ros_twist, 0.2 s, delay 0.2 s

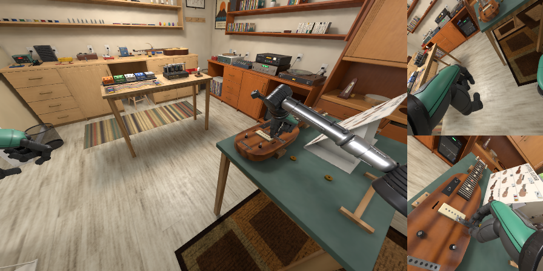R 618 -301 932, -1 -1 -100, 51 -86 1, 9, tips 15 32 124, 24 55 126, 7 56 125, -10 43 56, -22 41 51. L 366 452 1005, 0 0 -100, -73 68 0, 13, tips 17 -27 106, 17 -67 108, 6 -43 74, -10 -40 66, -21 -39 59. Base. Head 0 30. Camera 145 18 1291, 79 -1 -62, 0 -100 1

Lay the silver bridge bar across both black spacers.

right_twist: {linear: {x: 0.034, y: 0.117, z: -0.021}, angular: {x: -0.02, y: -0.01, z: -0.06}}
right_gripper: {position: 0.000}
right_thumb: {thumb_x: 0.000, thumb_y: 0.000, thumb_z: 0.000}
right_index: {index_x: 0.000, index_y: 0.000, index_z: 0.000}
right_middle: {middle_x: 0.000, middle_y: 0.000, middle_z: 0.000}
right_ring: {ring_x: 0.000, ring_y: 0.000, ring_z: 0.000}
right_little: {little_x: 0.000, little_y: 0.000, little_z: 0.000}
left_twist: {linear: {x: 0.000, y: 0.000, z: 0.000}, angular: {x: 0.00, y: 0.00, z: 0.00}}
left_gripper: {position: 0.013}
left_thumb: {thumb_x: 0.000, thumb_y: 0.000, thumb_z: 0.000}
left_index: {index_x: 0.000, index_y: 0.000, index_z: 0.000}
left_middle: {middle_x: 0.000, middle_y: 0.000, middle_z: 0.000}
left_ring: {ring_x: 0.000, ring_y: 0.000, ring_z: 0.000}
left_little: {little_x: 0.000, little_y: 0.000, little_z: 0.000}
cmd_vel: {linear: {x: 0.000, y: 0.000}, angular: {z: 0.00}}
head: {pan: 0.00, tilt: 0.00}
